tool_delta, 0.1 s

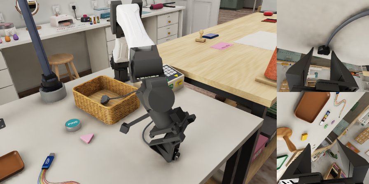R -449 322 352, 60 61 -51, 79 -56 26, 75. L 71 433 429, 50 83 -26, 50 -3 86, 52. Camera 448, -2 49 87, 100 4 0

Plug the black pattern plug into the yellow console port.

L500500500500500500498
